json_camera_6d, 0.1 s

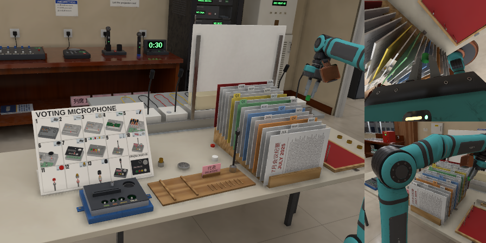R 570 -122 1623, -28 95 16, 95 30 -10, 19. Base. Camera 737, 7 -93 -37
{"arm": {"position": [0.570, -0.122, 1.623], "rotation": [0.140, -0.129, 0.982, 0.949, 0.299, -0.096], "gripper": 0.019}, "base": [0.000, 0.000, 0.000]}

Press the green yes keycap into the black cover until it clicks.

{"arm": {"position": [0.570, -0.122, 1.623], "rotation": [0.140, -0.129, 0.982, 0.949, 0.300, -0.096], "gripper": 0.010}, "base": [0.000, 0.000, 0.000]}
